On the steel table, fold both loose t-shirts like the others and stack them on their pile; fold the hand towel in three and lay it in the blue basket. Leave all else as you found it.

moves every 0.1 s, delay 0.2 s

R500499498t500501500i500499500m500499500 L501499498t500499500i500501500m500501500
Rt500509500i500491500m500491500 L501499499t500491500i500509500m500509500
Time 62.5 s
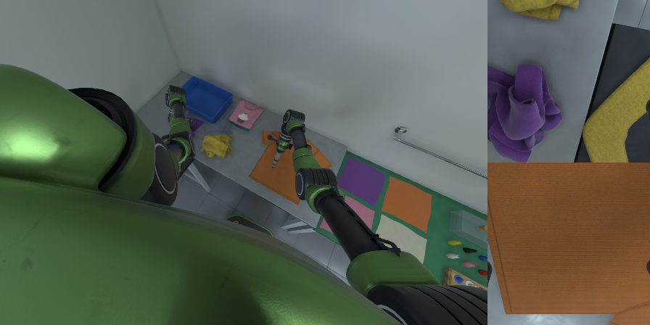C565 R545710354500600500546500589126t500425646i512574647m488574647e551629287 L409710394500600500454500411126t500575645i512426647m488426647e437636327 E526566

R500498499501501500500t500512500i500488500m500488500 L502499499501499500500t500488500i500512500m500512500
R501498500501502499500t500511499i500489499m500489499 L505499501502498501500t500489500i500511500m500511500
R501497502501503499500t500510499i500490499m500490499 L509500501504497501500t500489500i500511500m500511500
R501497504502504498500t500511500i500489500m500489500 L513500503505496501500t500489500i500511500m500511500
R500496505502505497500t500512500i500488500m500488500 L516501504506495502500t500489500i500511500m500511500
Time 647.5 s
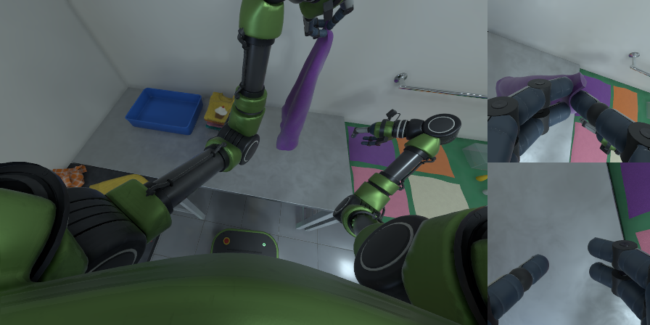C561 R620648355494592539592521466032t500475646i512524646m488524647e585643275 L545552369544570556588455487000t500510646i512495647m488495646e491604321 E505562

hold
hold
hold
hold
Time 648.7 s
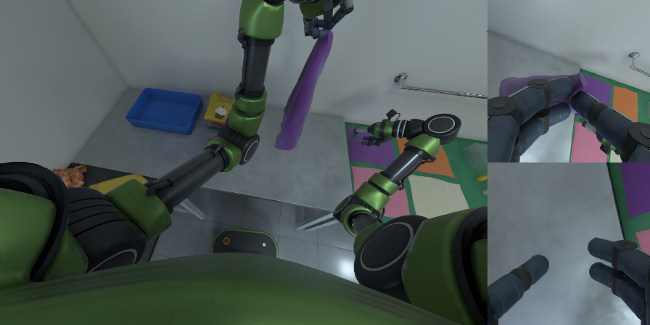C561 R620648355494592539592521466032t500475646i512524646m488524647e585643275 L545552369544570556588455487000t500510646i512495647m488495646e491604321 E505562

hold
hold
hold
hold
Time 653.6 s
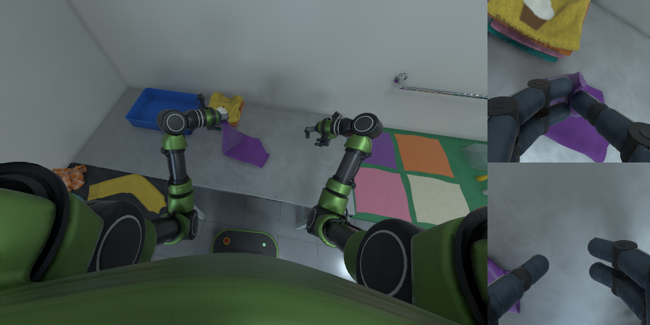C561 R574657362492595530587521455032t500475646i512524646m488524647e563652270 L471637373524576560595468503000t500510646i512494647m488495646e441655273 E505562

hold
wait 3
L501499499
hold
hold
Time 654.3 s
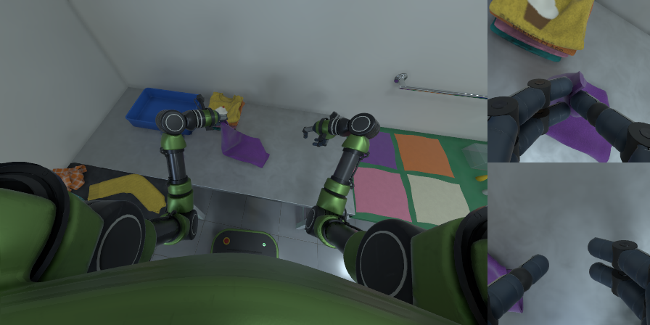C561 R573657362492595530587521455032t500475646i512524646m488524647e563652269 L471637373523576560595469503000t500510646i512494647m488495646e440655272 E505562

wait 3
L497503499
L493507500499500500500
L485515500497500501500
L478522501496500501500
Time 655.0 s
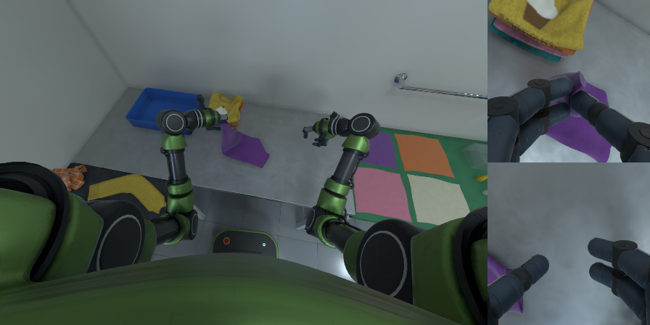C561 R573657362492595530587521455032t500475646i512524646m488524647e563652269 L471638373523576560595469503000t500510646i512494647m488495646e440655272 E505562

L469531501494499502500
L463538501492499502500
L458542502491499503500
L456544502491500503500
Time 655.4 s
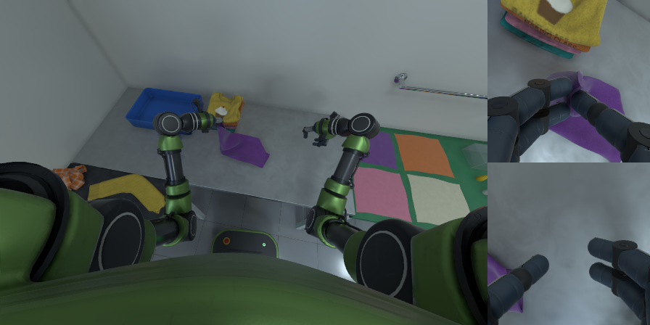C561 R573657362492595530587521455032t500475646i512524646m488524647e563652269 L463646374522580556595470505000t500510646i512494647m488495646e439655270 E505562

L456545502491500503500
L456545502491499503500
L457545502491499503500
L458543502491499503500
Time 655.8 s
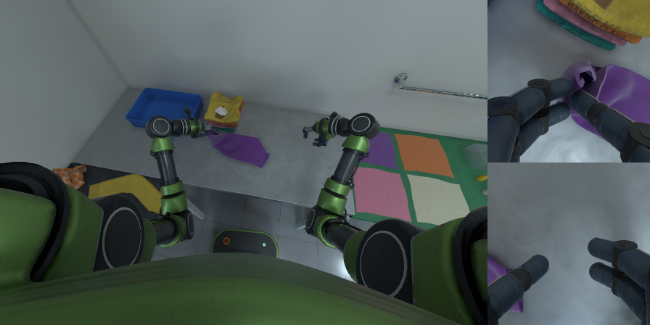C561 R573657362492595530587521455032t500475646i512524646m488524647e563652269 L448662375519586547596474508000t500510646i512494647m488495647e436655271 E505562

L463538502492499503500
L468532501494499503500
L477523500495500502500
L485515500
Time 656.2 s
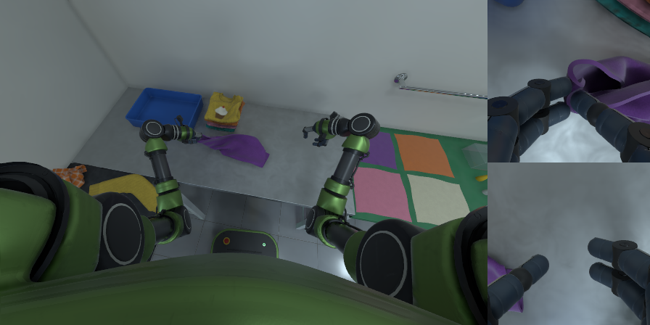C561 R573657362492595530587521455032t500475646i512524646m488524647e563652269 L434676376516591538597478511000t500510646i512494647m488495647e433654274 E505562

L492507500
hold
hold
hold
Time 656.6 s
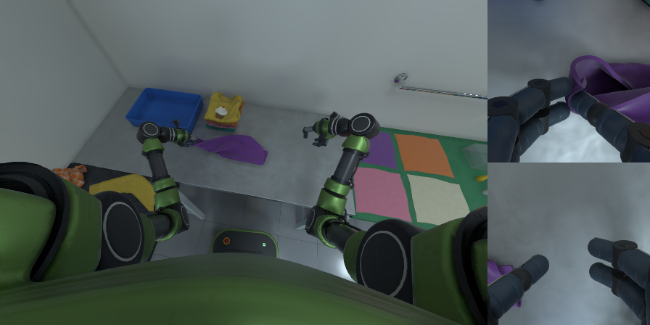C561 R573657362492595530587521455032t500475646i512524646m488524647e563652269 L429682377515592535597479512000t500510646i512494647m488495647e432654276 E505562

Rt500501500 Lt500481491
Rt500504499i500497500m500497500 Lt500488494i500508495m500506496
Rt500501500i500500501m500499500 L499499499t500503498i500494498m500493499
Ri500499500m500499500 Lt500513499i500484499m500484500
Lt500515500i500483500m500483500
Lm500488501
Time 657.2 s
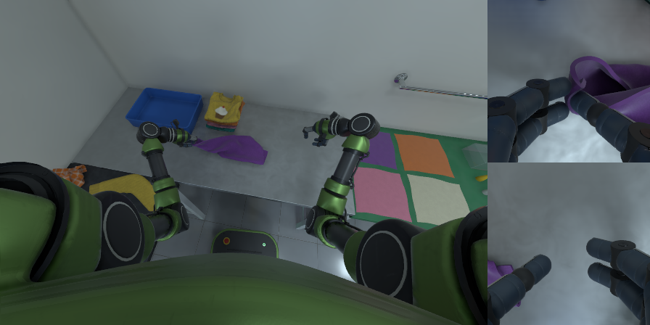C561 R573657362492595530587521455029t500477645i512523647m488523647e563652269 L429682377515592535597480512003t500511645i512491646m488491646e432654276 E505562

Lt500504500i500495500
Lt500501500
hold
L499499499
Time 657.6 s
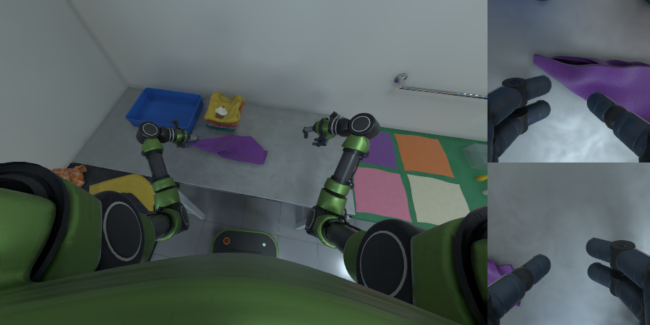C561 R573657362492595530587521455029t500476646i512523647m488523647e563652269 L429682377515592535597480512030t500524645i512477646m488477647e432654276 E505562

L498499500
L497499500
L497499500
L497499499
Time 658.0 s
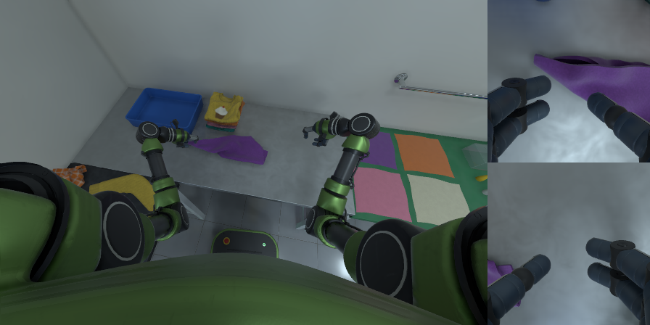C561 R573657362492595530587521455029t500476646i512523647m488523647e563652269 L428682377515592535597480512030t500524645i512477646m488477647e432654276 E505562

L497499499
hold
L499498499
L501495499
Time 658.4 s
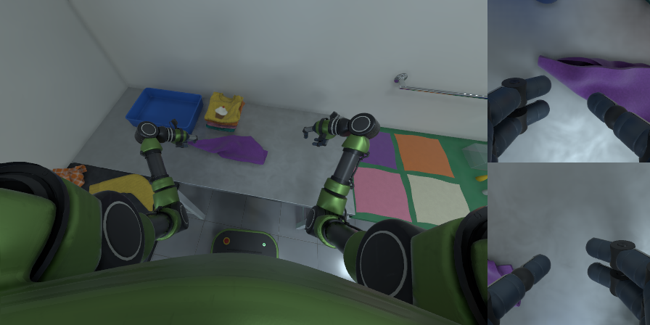C561 R573657362492595530587521455029t500476646i512523647m488523647e563652269 L427682377515592535597480512030t500524645i512477646m488477647e432654276 E505562

L504490500499500500500
L511478500
L519467500498500501500
L526461501498500501500
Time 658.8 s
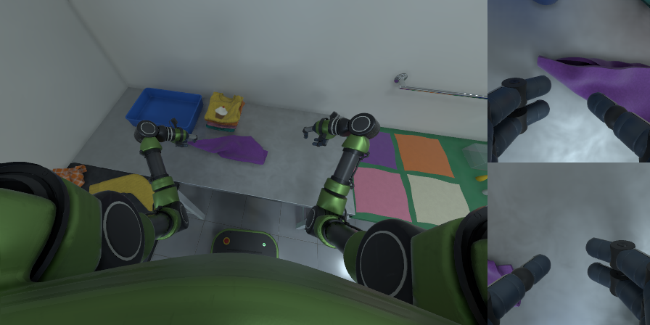C561 R573657362492595530587521455029t500476646i512523647m488523647e563652269 L428679377515593535597480512030t500524645i512477646m488477647e432653277 E505562

L532464501497500501500
R500500499499499500500 L536475502497499500500
R498500499499498500500 L540487503496499501500
R496502499498496500500 L545496505495499501500
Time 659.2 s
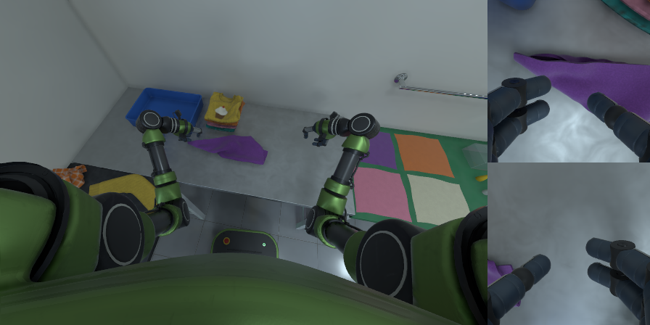C561 R573657362492595530587521455029t500476646i512523647m488523647e563652269 L437668377514594532597481513030t500524645i512477646m488477647e433653280 E505562

R493503499498496501500 L551499506495499501500
R491505500498496501500 L557501507495499501500
R488506499498496500500 L560501507495499502500
R485508499498495500500 L561501508494499502500
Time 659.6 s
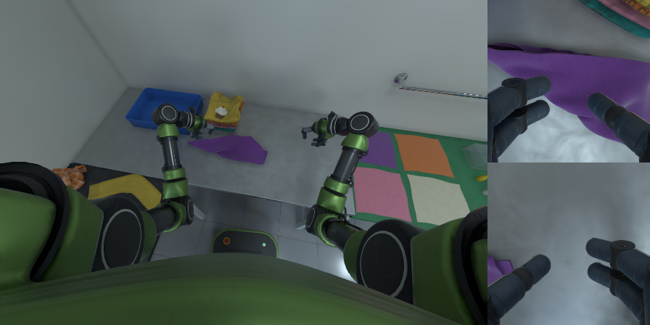C561 R572658362491596527588521458029t500476646i512523647m488523647e563651270 L452666379512596527597484515030t500524645i512477646m488477647e436652283 E505562

R482509499498495500500 L560502509494499502500
R480510500498496500500 L557502509495498501500
R479511500498496500500 L553503509495498501500
R477512499498496501500 L546504509495499501500
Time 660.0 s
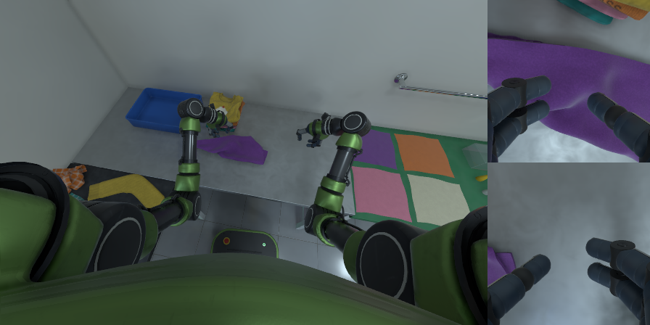C561 R566662362489597524591520463029t500476646i512523647m488523647e561651271 L475667382508598519598488518030t500524645i512477646m488477647e444650289 E505562

R476512499498495501500 L539505509495499502500
R476512499498496501500 L532508509496500502500
R477512500498496500500 L529511508496500502500
R478511500499497500500 L525516507496500502500
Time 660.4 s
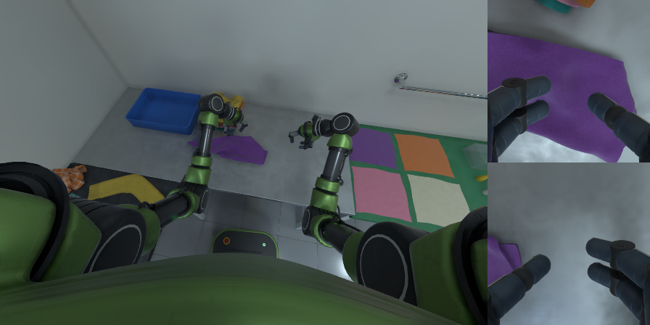C561 R558666362487597521592519467029t500476646i512523647m488523647e559652270 L490669385505599513598492520030t500524645i512477646m488477647e451646295 E505562

R480510499499497500500 L523518507496500502500
R483509499499498500500 L518519507497500502500
R485508499499498500500 L514517506497500501500
R487506499499498500500 L510514505498500501500
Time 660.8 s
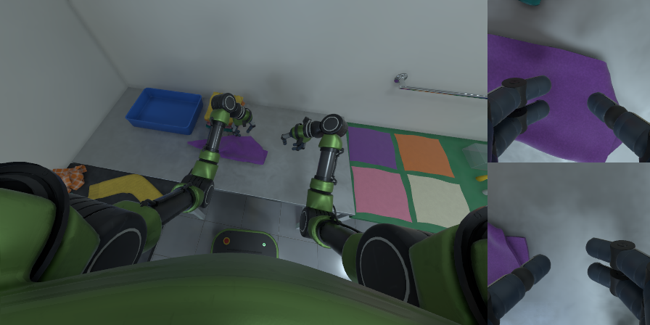C561 R551670362487597518594519470029t500476646i512523647m488523647e557652269 L498675387503600508598496520030t500524645i512477646m488477647e455643299 E505562

R490504499 L507511504498500501500
R492503499 L504507502
L502505501
R497501499
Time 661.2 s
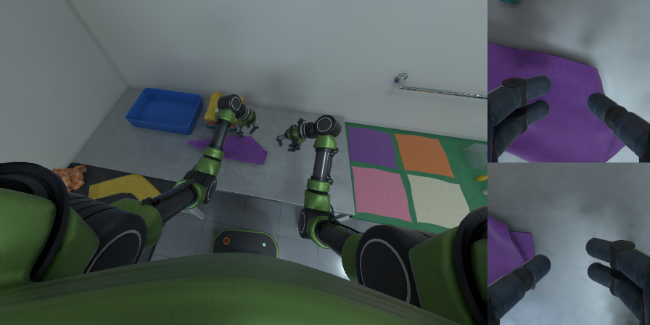C561 R547672363486598517594518471029t500476646i512523647m488523647e556652269 L501680389501600505598498520030t500524645i512477646m488477647e457642302 E505562

hold
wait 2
L498501499
L496503500501500500500
L493507502502500500500
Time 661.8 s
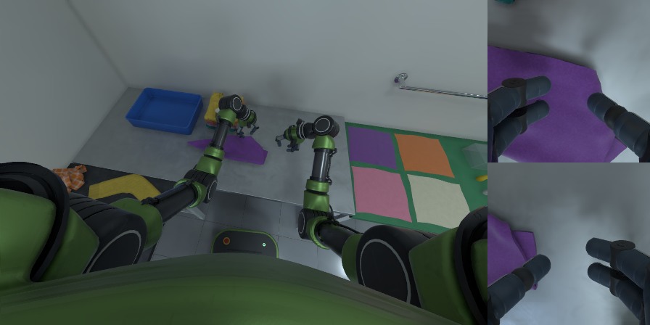C561 R546673363486598517594518471029t500476646i512523647m488523647e555653269 L502681389501600505598498520030t500524645i512477646m488477647e457641302 E505562

L490511503503500499500
L489514503504500499500
L489516502504500499500
L492516502504500499500
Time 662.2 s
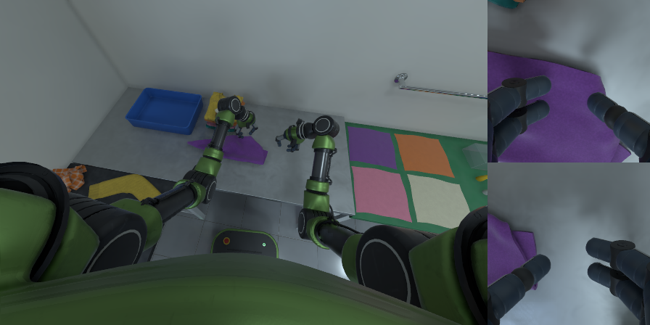C561 R546673363486598517594518471029t500476646i512523647m488523647e555653269 L499684390502600508598497520030t500524645i512477646m488477647e455643300 E505562

L495516500
R500499499 L498516499502500500500
L499514499
L500511499
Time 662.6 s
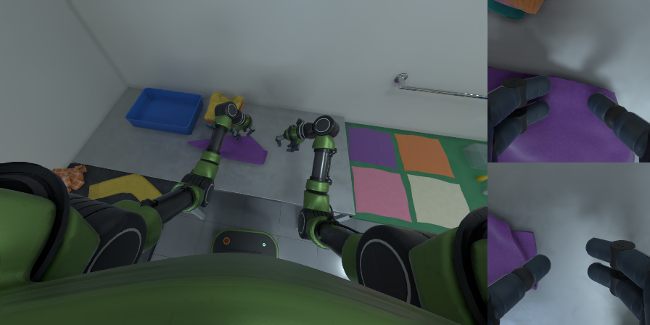C561 R546672363486598517594518471029t500476646i512523647m488523647e555653269 L497689391503599511598495520030t500524645i512477646m488477647e454644298 E505562

L500507499
L500504499
hold
hold
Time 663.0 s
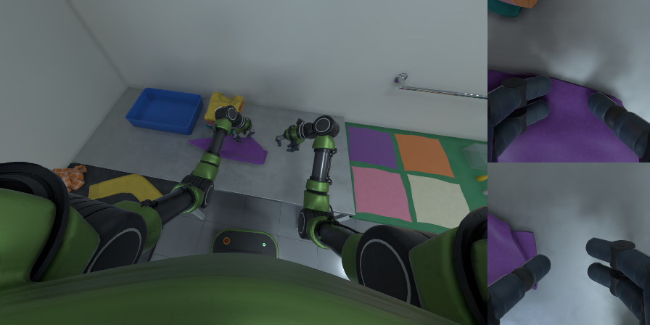C561 R546672363486598517594518471029t500476646i512523647m488523647e555653269 L497693391502599512598495520030t500524645i512477646m488477646e454644298 E505562

Lt500498500i500501500m500501500
Lt500494498i500504499m500504499
Lt500490497i500508498m500508498
Lt500487496i500511497m500510498
Lt500490497m500509499
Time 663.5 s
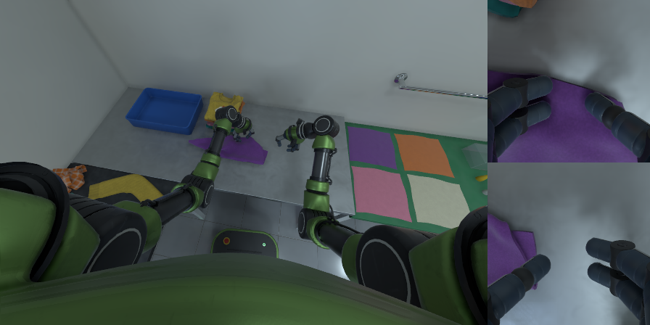C561 R546672363486598517594518471029t500476646i512523647m488523647e555653269 L497693392502599512598495520021t500519643i512481645m488481645e454644298 E505562

Lt500492498i500507499m500507499
Lt500495499i500506499m500506499
Lt500495499i500505499
Lt500495499i500505499m500505500
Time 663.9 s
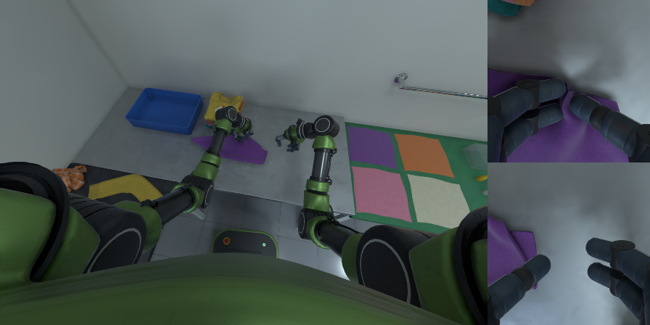C561 R546672363486598517594518471029t500476646i512523647m488523647e555653269 L497693391502599512598495520002t500509641i512490644m488490643e454644298 E505562

Lt500494498i500505499m500505499
hold
Lt500493498i500506499m500506499
hold
Lt500493497i500506498
Lt500492497i500507498m500507498
hold
Li500507497
Lt500491496
Li500507497m500507497
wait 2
L500498499
L500494499
L500488497
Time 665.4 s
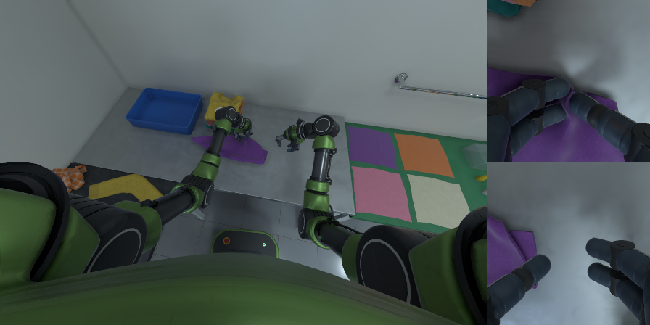C561 R546672363486598517594518471029t500476646i512523647m488523647e555653269 L497693391502599512598495520000t500509643i512492645m488492644e454644298 E505562

L500481496
L500474494
L499469493
L500467491
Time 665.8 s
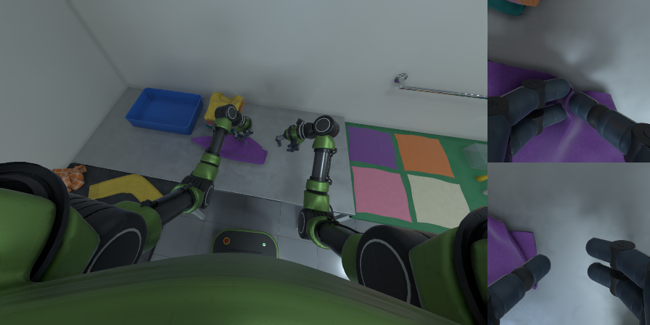C561 R546672363486598517594518471029t500476646i512523647m488523647e555653269 L497688390502599512598495520000t500509643i512492645m488492644e454645297 E505562

L501467489
L502467487
L503467486
L503470486
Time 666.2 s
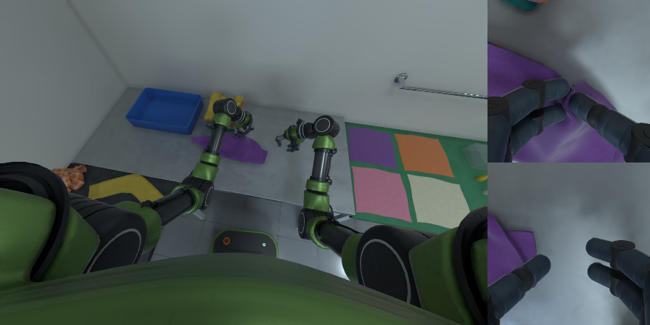C561 R546672363486598517594518471029t500476646i512523647m488523647e555653269 L497677387503599512598495520000t500508643i512492645m488492644e454645297 E505562

L504474487
L503481490
L502487493
L501492495
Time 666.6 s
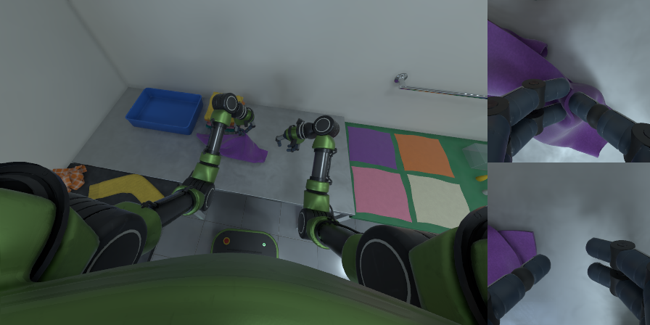C561 R546672363486598517594518471029t500476646i512523647m488523647e555653269 L498668383502599513598495520000t500508643i512492645m488492644e455645296 E505562

hold
hold
hold
hold
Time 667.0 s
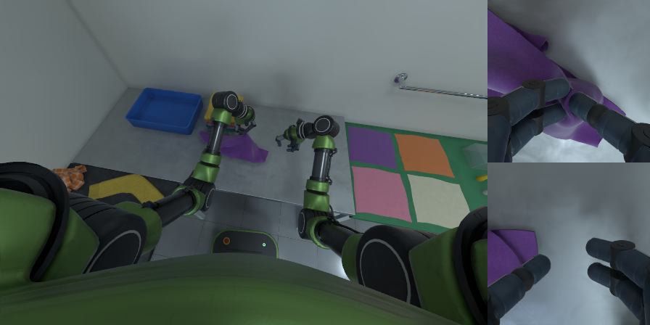C561 R546672363486598517594518471029t500476646i512523647m488523647e555653269 L499666382502599512598495520000t500508643i512492645m488492644e455645296 E505562

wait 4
L500498500500500499500
L502496501500500498500
L504492503499500496500
L506489504499500494500
L509488507498501492500
L512488508498501490500
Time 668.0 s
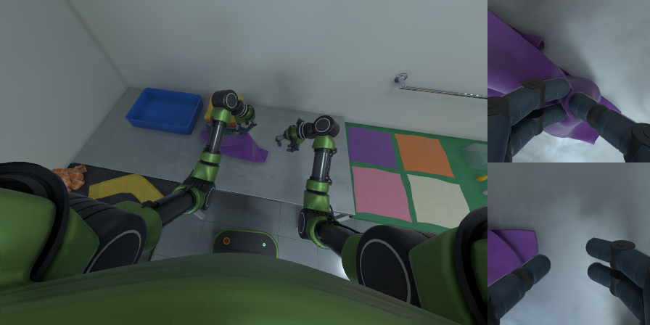C561 R546672363486598517594518471029t500476646i512523647m488523647e555653269 L500664383505599511598493520000t500508643i512492645m488492644e455645297 E505562

L514491510498501489500
L516496511498501489500
L518498513499502489500
L520500513499502490500
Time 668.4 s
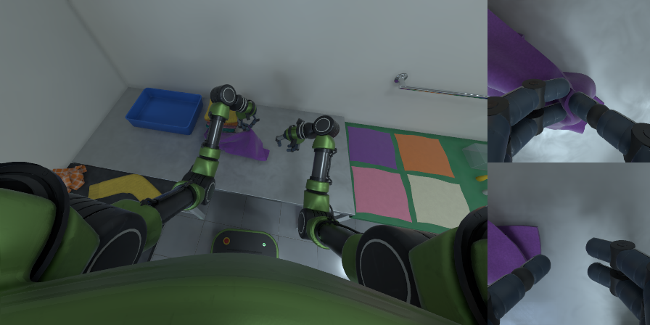C561 R546672363486598517594518471029t500476646i512523647m488523647e555653269 L505661386518598508596481519000t500508643i512492645m488492644e455642301 E505562

L520501513499501490500
L518502512499501491500
L514502509499501493500
L509501506
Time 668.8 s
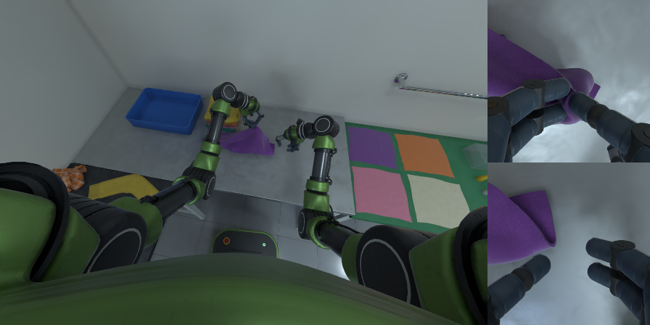C561 R546672363486598517594518471029t500476646i512523647m488523647e555653269 L512662391529595506594470518000t500508643i512492645m488492644e456640305 E505562

L505500503500500498500
hold
hold
hold
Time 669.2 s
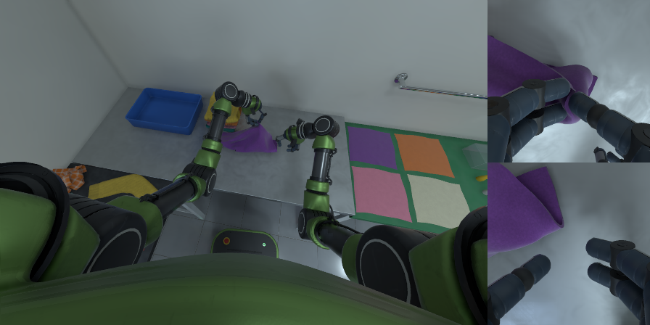C561 R546672363486598517594518471029t500476646i512523647m488523647e555653269 L515662393533594505593467518000t500508643i512492645m488492644e456638307 E505562

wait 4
R501499501 L498499497
R503500504 L497499496
R505501508499499501500 L494499493500500501500
R507502513 L492499490500500502500
R508503517498500501500 L490498488500500503500
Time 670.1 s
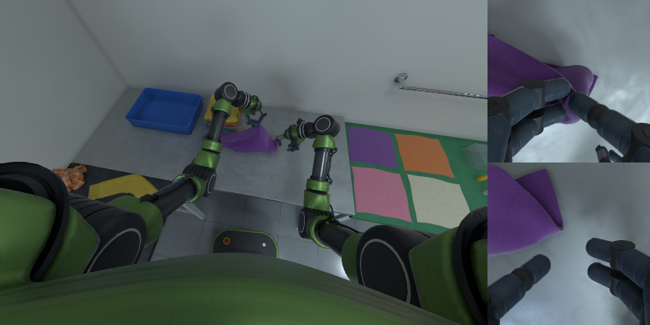C561 R547673364486598517594518471029t500476646i512523647m488523647e556652269 L514662392533594505593467518000t500508643i512492645m488492644e456639306 E505562

R507504520498500500500 L488497486501499503500
R505506521498500500500 L487498484501499504500
R502507521 L486498483
R498508520 L487498484500500504500
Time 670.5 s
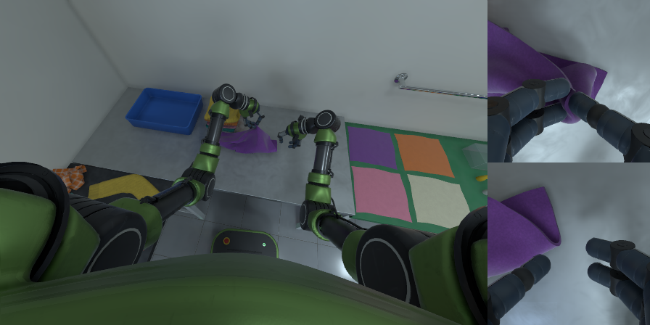C561 R550674370485598514594519471029t500476646i512523647m488523647e558649277 L510662387529596506594470518000t500508643i512492645m488492644e455642302 E505562

R494510519 L486498484500500504500
R491510517 L488498485
R490510515 L489498486500500503500
R491507511 L492498490
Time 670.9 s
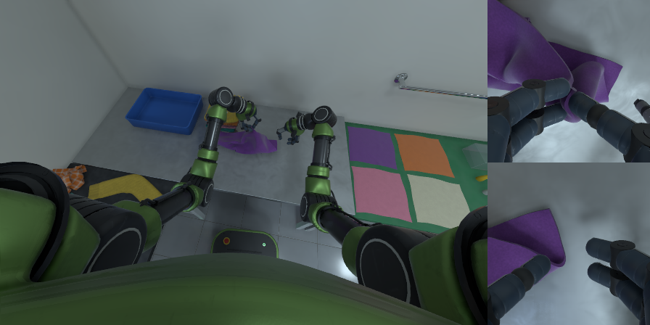C561 R549678377485598514594519471029t500476646i512523647m488523647e558647282 L506661382525597507595474518000t500508643i512492645m488492644e453644298 E505562

R493505507 L494499493
L497499496500500501500
hold
hold
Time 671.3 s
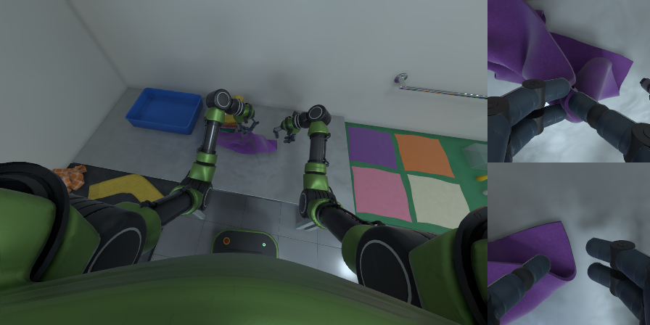C561 R547680381485598514594518471029t500476646i512523647m488523647e557646284 L503661380523597507595476518000t500508643i512492645m488492644e452646296 E505562

hold
hold
hold
hold
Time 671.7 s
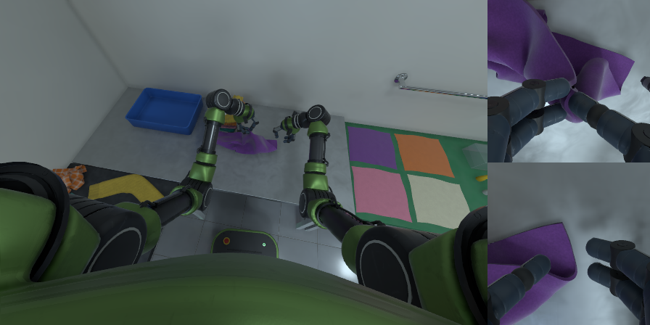C561 R547680381485598514594519471029t500476646i512523647m488523647e557646284 L503661380523597507595476518000t500508643i512492645m488492644e452645296 E505562

hold
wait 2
R498501500
R495503502
R491507504
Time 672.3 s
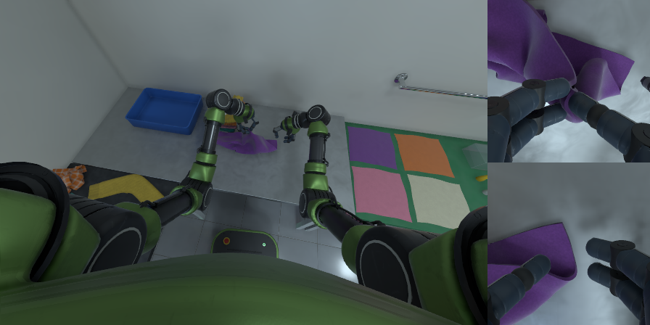C561 R546680381485598514594519471029t500476646i512523647m488523647e557646284 L503661380523597507595476518000t500508643i512492645m488492644e452645296 E505562

R488510506
R486513506
R486516506
R488517504
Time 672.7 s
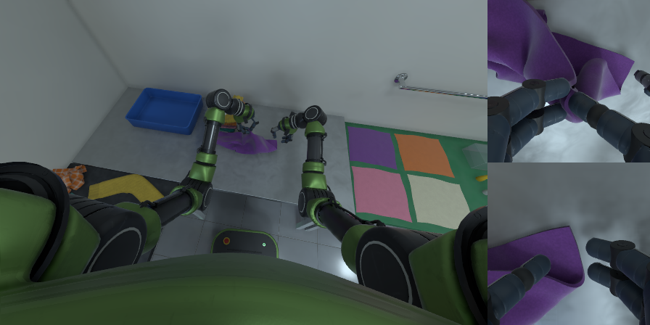C561 R544683383485598514594518471029t500476646i512523647m488523647e557646285 L503661380523597507595476518000t500508643i512492645m488492644e452645296 E505562

R490518502
R493517501
R495516499500500500500
R497512499
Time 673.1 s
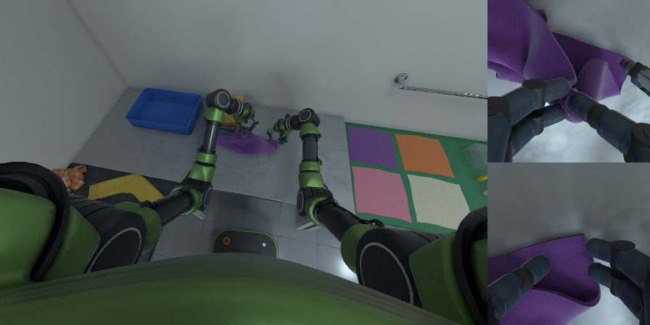C561 R540690385485598514594518471029t500476646i512523647m488523647e555645286 L503661380523597507595476518000t500508643i512492645m488492644e453645296 E505562

R498508499
hold
Rm500503501
Rm500504502
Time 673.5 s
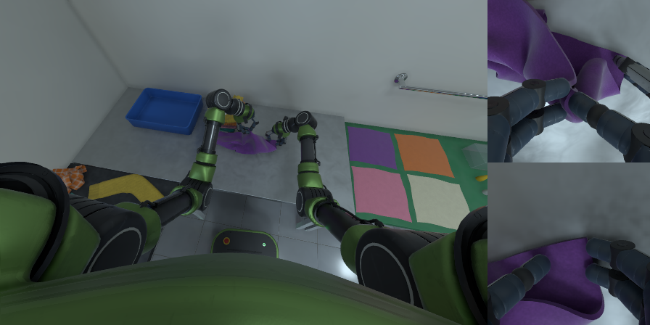C561 R539693385485598514594518471028t500476646i512523647m488520645e555645286 L503661380523597507595476518000t500508643i512492645m488492644e453646296 E505562

hold
Rm500505503
Rm500506503
Rt500505500i500495500m500499502
R498503499m500498501
R497503499t500505500i500495500m500498501
R496502500t500505500i500495500m500498502
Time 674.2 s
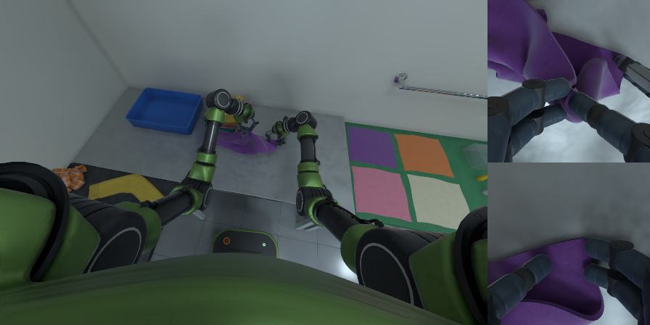C561 R539693385485598514594518471022t500479646i512519647m488517645e555645287 L503661380523597507595476518000t500508643i512492645m488492644e453645297 E505562

R496502500t500505500i500495500m500499502
R496501500t500505500i500495500m500499502
R496501499t500505500i500495500m500498502
R496501499t500505500i500495500m500498501
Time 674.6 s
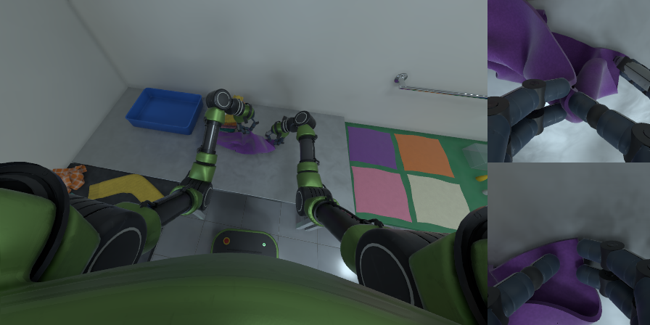C561 R538693385485598514594518471010t500485646i512514647m488512645e554645287 L503661380523597507595476518000t500508643i512492645m488492644e453645296 E505562

R496500500t500505500i500495500m500498501
R496500500t500505500i500495500m500498501
Rt500505500i500495500m500498501
R498500499t500505500i500495500m500497501
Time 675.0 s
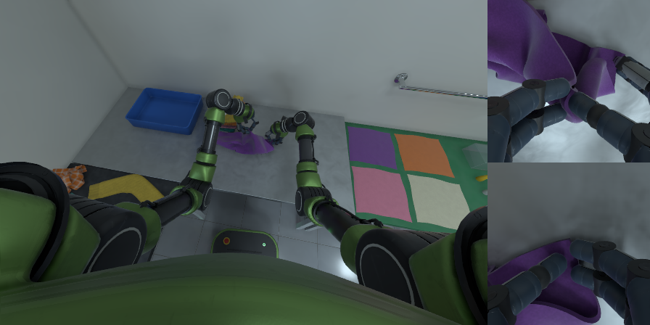C561 R536693386485598514594518471000t500491646i512508647m488508645e554645287 L503661380523597507595476518000t500508643i512492645m488492644e453645296 E505562

Rt500506500i500494500m500497501
Ri500494500m500497501
Rm500496500
Rt500506498i500495498m500498500
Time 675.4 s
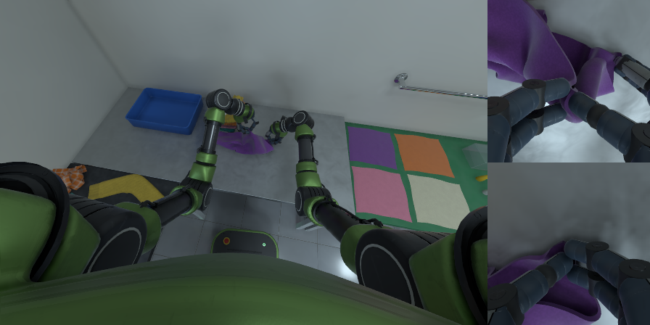C561 R536693386485598514594518471000t500495647i512505648m488505646e554645287 L503661380523597507595476518000t500508643i512492645m488492644e453645296 E505562

Rt500512494i500490495m500493497
Rt500518491i500486493m500489495
Rt500519489i500485492m500488493
Rm500488494
Rt500516491i500486493
R500498499t500507495i500494496m500496497
